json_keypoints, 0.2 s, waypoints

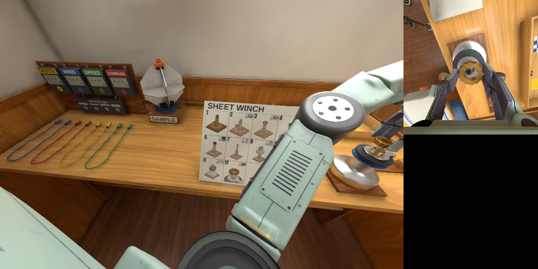R 747 -365 1047, 0 0 -100, 100 7 0, 50. Base. Camera 232 35 1338, 67 31 -67, 42 -91 0
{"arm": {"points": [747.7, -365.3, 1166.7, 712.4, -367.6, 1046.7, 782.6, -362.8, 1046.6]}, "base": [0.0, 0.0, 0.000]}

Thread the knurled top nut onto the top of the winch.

{"arm": {"points": [744.5, -367.8, 1162.7, 714.7, -369.8, 1042.7, 773.9, -365.8, 1042.6]}, "base": [0.1, 0.0, 0.000]}
